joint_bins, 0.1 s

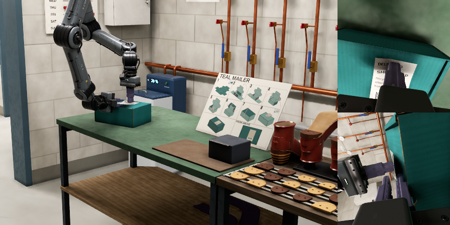R joints -26 13 -42 63 8 45 88, 188 -27 911, 77 61 -17, -13 -11 -98, 13. L joints 9 15 -59 83 -47 -69 143, 257 30 907, 1 1 -100, 64 -77 0, 0. Torso joints 729. Base. Camera -343 -2326 1405, 32 92 -23, 95 -32 1

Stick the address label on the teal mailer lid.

125 130 129 129 128 130 128 36 128 128 128 128 128 128 128 1 128 128 128 128
